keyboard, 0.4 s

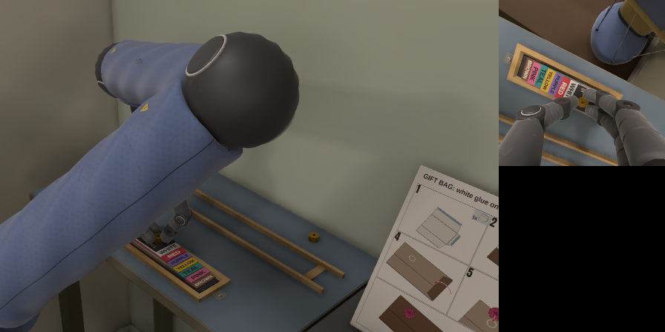R -143 721 1032, 1 100 0, -93 1 37, 9, tips 0 -17 176, 15 11 178, -15 17 178. Base. Camera 775, 2 48 87, 100 -4 0

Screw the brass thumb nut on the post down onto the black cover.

> a3 s1 e38 x6 thumb 0 1 0 index 0 -1 -1 middle 0 -1 -1
